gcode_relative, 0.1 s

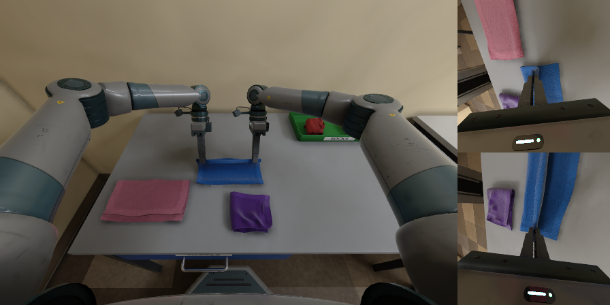R 578 -112 869, -49 0 -87, 87 0 -49, 4. L 576 111 870, -48 0 -88, 88 0 -48, 4. Base. Head 0 49. Camera 135 0 1423, 66 0 -75, 0 -100 0

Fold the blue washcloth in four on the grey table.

T1 G91 G1 X3.3 Y-0.2 Z-5.2 A0.1 B1.5 C0.0 S0.0
T2 G91 G1 X3.1 Y0.1 Z-5.8 A0.2 B1.3 C0.0 S0.0
